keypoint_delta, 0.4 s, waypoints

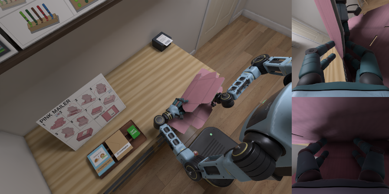R 266 944 503, -57 58 58, -72 0 -69, 62, tips 18 -39 131, 19 39 131, -19 40 131, -19 -40 131. L 174 911 407, 77 18 61, 22 83 -51, 23, tips 19 20 131, 19 -20 131, -19 -20 131, -19 20 131. Base. Camera 1774, -7 89 45, 100 8 0

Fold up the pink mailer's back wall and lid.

R501508503506501504496502492t503495500i500502501m500500500r500500500 L497499502500489504498499501t500502500i500504498m500498500r500502500 B500500500
